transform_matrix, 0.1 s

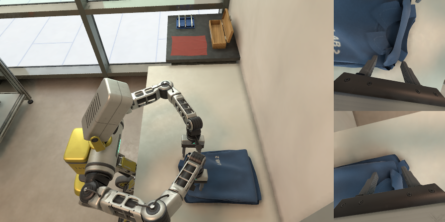R 453 -129 876, -7 -22 -97, -100 -1 7, 65. L 450 45 876, -7 -30 -95, -100 0 8, 65. Base. Camera 409 -516 1959, -7 62 -78, 100 4 -6
right matrix: 0.025 -0.997 -0.066 0.453 -0.976 -0.010 -0.217 -0.129 0.216 0.070 -0.974 0.876; gripper: 0.065
left matrix: 0.027 -0.997 -0.073 0.450 -0.955 -0.004 -0.297 0.045 0.296 0.078 -0.952 0.876; gripper: 0.065
base: 0.000 0.000 0.000

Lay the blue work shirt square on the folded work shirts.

right matrix: 0.035 -0.993 -0.111 0.444 -0.976 -0.010 -0.218 -0.127 0.215 0.116 -0.970 0.877
left matrix: 0.046 -0.992 -0.117 0.442 -0.954 -0.010 -0.298 0.044 0.295 0.125 -0.947 0.878
